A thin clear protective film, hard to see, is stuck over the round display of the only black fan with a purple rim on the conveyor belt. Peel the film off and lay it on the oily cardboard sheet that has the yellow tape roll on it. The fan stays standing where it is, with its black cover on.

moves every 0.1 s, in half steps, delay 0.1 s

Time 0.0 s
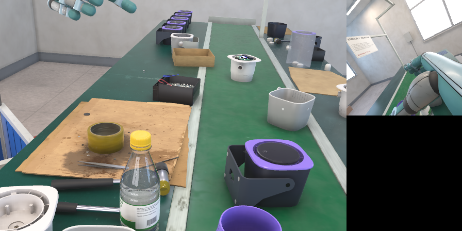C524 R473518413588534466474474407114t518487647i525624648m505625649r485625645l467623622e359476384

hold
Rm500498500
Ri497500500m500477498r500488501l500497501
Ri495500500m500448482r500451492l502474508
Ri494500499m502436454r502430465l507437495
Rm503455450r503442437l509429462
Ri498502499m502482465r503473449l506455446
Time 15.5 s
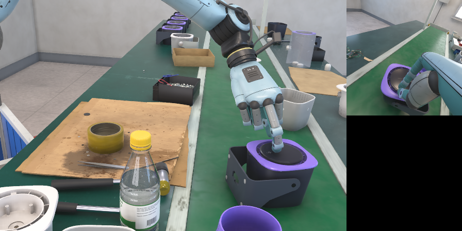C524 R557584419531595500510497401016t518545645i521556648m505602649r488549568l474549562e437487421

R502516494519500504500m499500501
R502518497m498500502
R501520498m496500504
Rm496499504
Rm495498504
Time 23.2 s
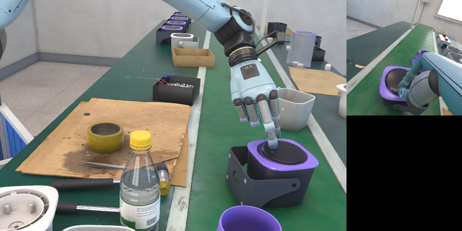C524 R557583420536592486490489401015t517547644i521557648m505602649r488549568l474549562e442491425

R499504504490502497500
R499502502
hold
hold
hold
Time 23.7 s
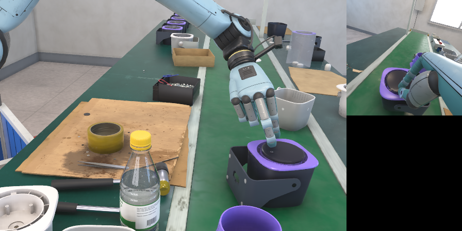C524 R557584420537590478487482403015t517547644i521557648m505602649r488549568l474549562e444493428

Rm500484500
hold
hold
hold
hold
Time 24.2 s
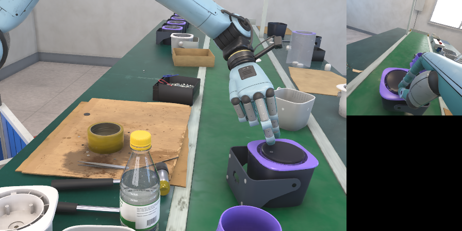C524 R557584420537590478487482403007t517547644i521557648m505586649r488549568l474549562e444493428

hold
hold
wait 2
R501498496514506505500
R503498492525512506500
R504498491530512507500
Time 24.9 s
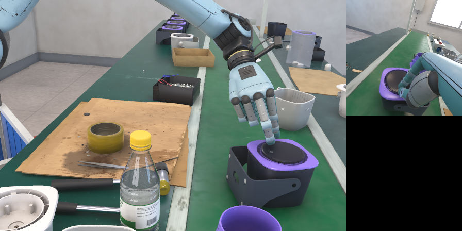C524 R557584420536591479487483402007t517547644i521558648m505586649r488549568l474549562e444493428

R505500494525506506500
R502504494516502505500
R500508497
R500512500
R499518502m500500501
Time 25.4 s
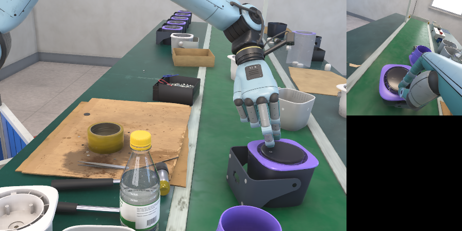C524 R558584419532594491482497402007t516547644i521558648m505586648r488549568l474549562e444493424

R499522502m500499502
R499528502m499500503
R499532502m499500504
R499536502
Rm498500504
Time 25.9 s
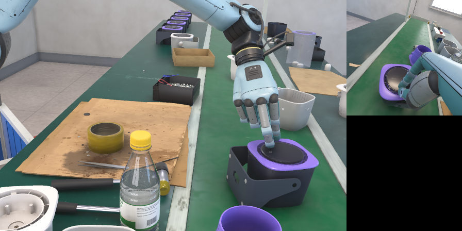C524 R558584419532594491482496402007t517547644i521557648m505586649r488549568l474549562e445493424

hold
hold
R499540502503500500500
R499542502501500498500
R499546504501500498500
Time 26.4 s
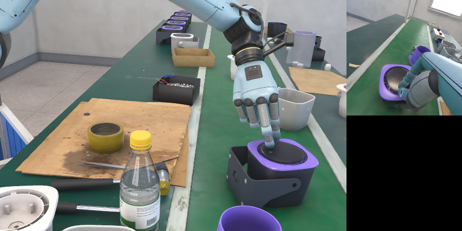C524 R558585419532594489482495402006t517547644i521557648m505585649r488549568l474549562e445493425

R499548504498500499500m500501500
R499552504498500499500
R499552504m499502501
R499550502m498500503
R499550502502500501500m498497504
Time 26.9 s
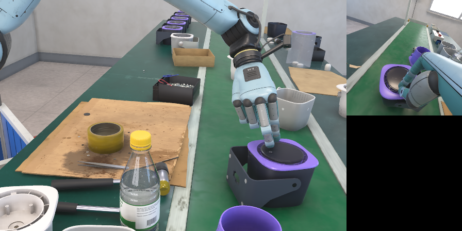C524 R558585420533593486482492402006t517549643i521559648m505587647r488549568l474549562e445494426

Rm498493503
Rm498490503
hold
hold
R498538499507500500500
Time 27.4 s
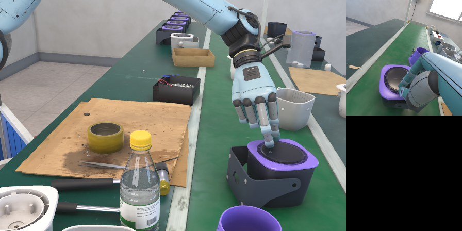C524 R558585420533593485482490402006t517549643i521559648m505586648r488549568l474549562e445494426

R500526497510500500500
R500514497
R500504497
R500496500
R501490498
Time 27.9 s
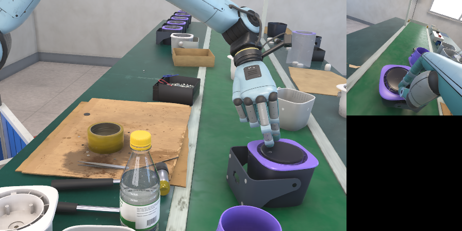C524 R558584420532594487483492402005t517548644i521558648m504583649r488549568l474549562e445494426

R501482498
R500476497m502506499
R501472496m503511497
R501470496m504511497
R501474496m501504499
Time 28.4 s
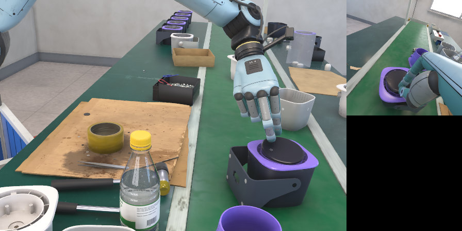C524 R558580419533594489482494402006t517549643i521559649m506588648r488549568l474549562e444492425

R501480496m499497501
Rm498496502
R500492497
hold
R500498500
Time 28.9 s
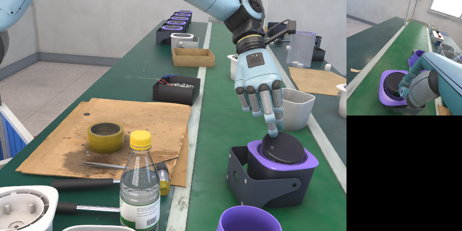C524 R558577418533594489482495402006t517549643i521559649m505587649r488549568l474549562e442491424

hold
hold
R499506502502500501500
R499514502503500502500
R499520504
R499522504
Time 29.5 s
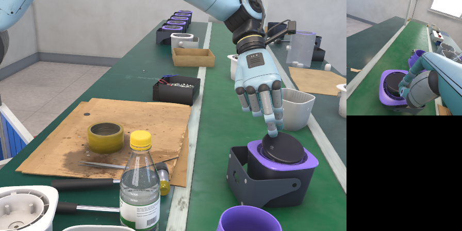C524 R558578419533594489482495402006t517549643i521559649m505587649r488549568l474549562e443492424

R499520504
R498518503
R499516502
R499514502
R499512502
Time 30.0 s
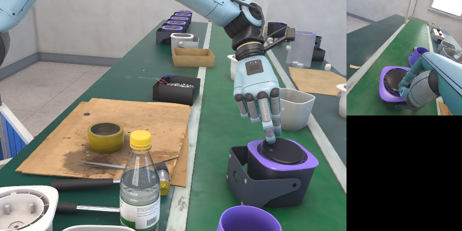C524 R558582419532594490482496402006t517549643i521559649m505587649r488549568l474549562e444493424

R500510500
R500510500503500500500
R501512498504500501500m500499500
R500514500m499499500
R500518500m499498501
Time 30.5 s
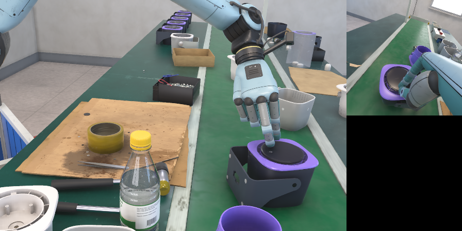C524 R558584420532594491482496402006t517549643i521559649m505586649r488549568l474549562e444493424

R499522502m498498501
R499526502m498497502
R499532502m497497503
R499536502m497496504
hold
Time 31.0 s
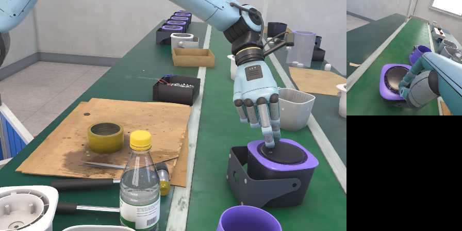C524 R558585419532594491483496402006t516549643i521559649m505586648r488549568l474549562e445493425

Rm500500501
Rm500500501
Rm500500502
Rm499500504
Rm498497504
